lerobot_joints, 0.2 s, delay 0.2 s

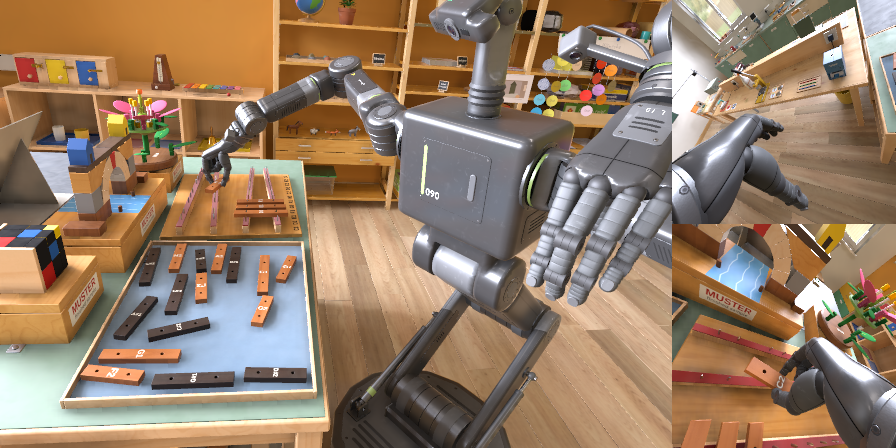R joints 67 119 -83 106 65 -42 58, 266 -679 111, 0 0 -100, 62 -79 0, 11, tips 15 28 124, 15 63 126, 7 45 67, -10 41 60, -22 41 54. L joints 98 64 -37 111 83 -113 38, 414 341 403, 0 0 -100, -100 0 0, 96, tips 15 12 123, 21 -106 124, 4 -106 125, -13 -107 122, -28 -104 102. Torso joints 213. Base. Camera 805 450 586, -60 -67 -44, -76 65 7
{"right_j1.pos": 67.4, "right_j2.pos": 119.1, "right_j3.pos": -83.3, "right_j4.pos": 106.0, "right_j5.pos": 65.1, "right_j6.pos": -42.3, "right_j7.pos": 58.2, "right_grip.pos": 11, "right_thumb_x.pos": 15.2, "right_thumb_y.pos": 28.0, "right_thumb_z.pos": 124.2, "right_index_x.pos": 15.2, "right_index_y.pos": 63.1, "right_index_z.pos": 125.6, "right_middle_x.pos": 6.5, "right_middle_y.pos": 44.5, "right_middle_z.pos": 66.9, "right_ring_x.pos": -10.4, "right_ring_y.pos": 41.3, "right_ring_z.pos": 60.2, "right_little_x.pos": -21.8, "right_little_y.pos": 40.7, "right_little_z.pos": 54.4, "left_j1.pos": 97.8, "left_j2.pos": 64.5, "left_j3.pos": -36.9, "left_j4.pos": 111.3, "left_j5.pos": 82.6, "left_j6.pos": -113.4, "left_j7.pos": 38.3, "left_grip.pos": 100, "left_thumb_x.pos": 15.1, "left_thumb_y.pos": 12.0, "left_thumb_z.pos": 123.1, "left_index_x.pos": 21.1, "left_index_y.pos": -105.7, "left_index_z.pos": 124.2, "left_middle_x.pos": 4.0, "left_middle_y.pos": -106.2, "left_middle_z.pos": 125.3, "left_ring_x.pos": -12.5, "left_ring_y.pos": -106.9, "left_ring_z.pos": 121.5, "left_little_x.pos": -28.1, "left_little_y.pos": -104.4, "left_little_z.pos": 102.2, "t1.pos": 212.7, "forward.pos": 0.0, "left.pos": 0.0, "turn_left.pos": 0.0}

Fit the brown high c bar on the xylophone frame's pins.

{"right_j1.pos": 67.5, "right_j2.pos": 120.7, "right_j3.pos": -84.5, "right_j4.pos": 106.4, "right_j5.pos": 59.4, "right_j6.pos": -51.1, "right_j7.pos": 76.5, "right_grip.pos": 0, "right_thumb_x.pos": 14.9, "right_thumb_y.pos": 33.9, "right_thumb_z.pos": 122.7, "right_index_x.pos": 15.9, "right_index_y.pos": 57.4, "right_index_z.pos": 124.2, "right_middle_x.pos": 6.5, "right_middle_y.pos": 44.5, "right_middle_z.pos": 66.7, "right_ring_x.pos": -10.6, "right_ring_y.pos": 41.5, "right_ring_z.pos": 60.1, "right_little_x.pos": -21.4, "right_little_y.pos": 40.7, "right_little_z.pos": 54.3, "left_j1.pos": 97.8, "left_j2.pos": 64.5, "left_j3.pos": -36.9, "left_j4.pos": 111.2, "left_j5.pos": 82.6, "left_j6.pos": -113.4, "left_j7.pos": 38.3, "left_grip.pos": 100, "left_thumb_x.pos": 15.1, "left_thumb_y.pos": 12.0, "left_thumb_z.pos": 123.1, "left_index_x.pos": 21.1, "left_index_y.pos": -105.7, "left_index_z.pos": 124.2, "left_middle_x.pos": 4.0, "left_middle_y.pos": -106.2, "left_middle_z.pos": 125.3, "left_ring_x.pos": -12.5, "left_ring_y.pos": -106.9, "left_ring_z.pos": 121.5, "left_little_x.pos": -28.1, "left_little_y.pos": -104.4, "left_little_z.pos": 102.2, "t1.pos": 212.7, "forward.pos": 0.0, "left.pos": 0.0, "turn_left.pos": 0.0}
